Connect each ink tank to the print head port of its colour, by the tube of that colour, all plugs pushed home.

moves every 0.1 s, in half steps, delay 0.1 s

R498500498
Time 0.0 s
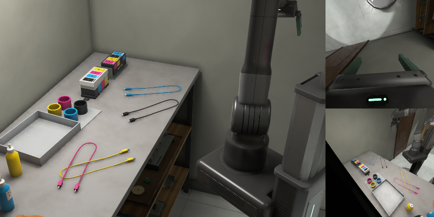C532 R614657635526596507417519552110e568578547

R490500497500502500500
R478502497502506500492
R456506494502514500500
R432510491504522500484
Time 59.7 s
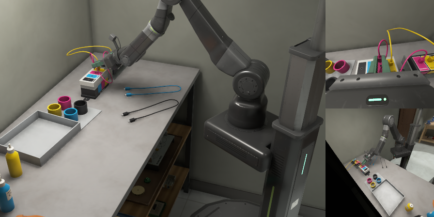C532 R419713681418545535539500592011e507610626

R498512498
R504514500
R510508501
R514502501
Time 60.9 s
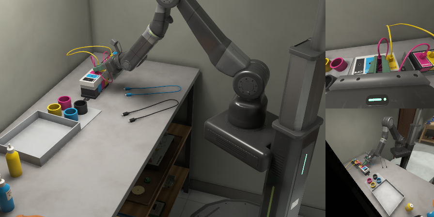C532 R421718681417543536540500592011e504614628

R502538500498500494500
R502540500496500492500
R502540500495500488500
R502542500493500484500
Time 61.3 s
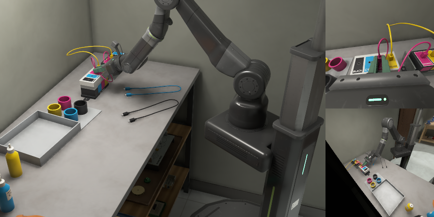C532 R421719681417542536540500592011e503615628

R502542500491500480500
R502540500491500480500
R502528500495500488500
R502514500498500494500
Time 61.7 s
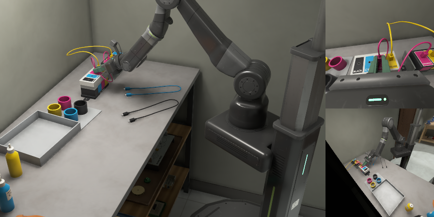C532 R421720681418546535540500592011e504614628

R502502500500500498500
R504492500500500500500
R502488500
hold
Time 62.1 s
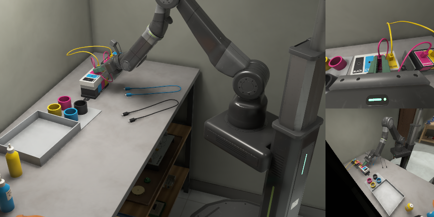C532 R421720681419546535539500592011e505613627

hold
R504496498500500502500
hold
hold
hold
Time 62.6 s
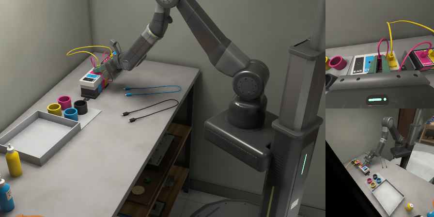C532 R421720681419547535540500592011e505613627

R504496498500500500510
hold
hold
hold
R506498498
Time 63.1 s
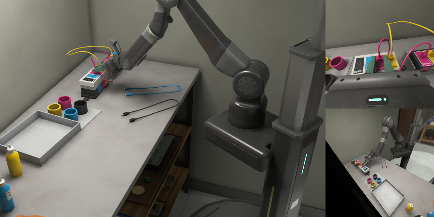C532 R421719681419547535540500592021e505613627

R510492499502500502500
R518482495
R531476490
R543474484498500498500
